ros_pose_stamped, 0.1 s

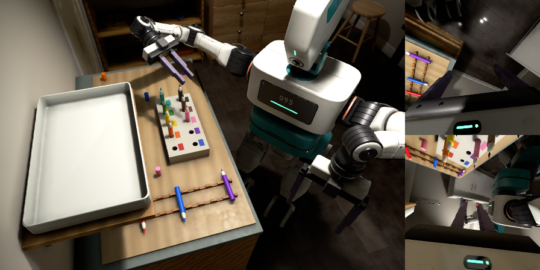R 260 -334 270, 12 92 -37, -99 13 0, 31. L 419 240 203, 19 0 -98, 0 100 0, 128. Base. Camera 865 202 929, -51 -39 -77, -61 79 0
right_pose: {position: {x: 0.2596, y: -0.3345, z: 0.2698}, orientation: {x: -0.547, y: 0.622, z: 0.370, w: 0.420}}
right_gripper: {position: 0.0306}
left_pose: {position: {x: 0.4190, y: 0.2405, z: 0.2028}, orientation: {x: -0.002, y: 0.995, z: -0.001, w: 0.097}}
left_gripper: {position: 0.1280}
base: {forward: 0.0000, left: 0.0000, turn_left: 0.000}

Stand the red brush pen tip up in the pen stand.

right_pose: {position: {x: 0.2596, y: -0.3347, z: 0.2698}, orientation: {x: -0.547, y: 0.622, z: 0.370, w: 0.420}}
left_pose: {position: {x: 0.4190, y: 0.2403, z: 0.2029}, orientation: {x: -0.002, y: 0.995, z: -0.001, w: 0.097}}
base: {forward: 0.0000, left: 0.0000, turn_left: -0.018}
